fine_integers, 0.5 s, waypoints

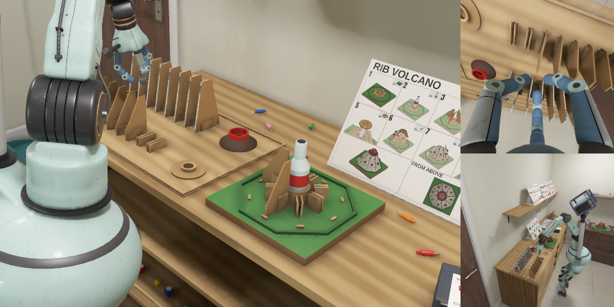R 382 365 983, 19 -4 -98, 23 97 1, 26, tips 0 -22 147, 18 10 147, -18 11 147. Base. Camera -453 -856 1567, 61 63 -49, 73 -69 3
38232,36487,98253,3367,29310,-219,2630,0,-2159,14668,1793,1029,14652,-1826,1075,14665,0,0,0

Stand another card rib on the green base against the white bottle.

37181,45467,96122,-351,29235,53,2628,0,-2194,14693,1824,1037,14664,-1839,1075,14661,8,-8,1
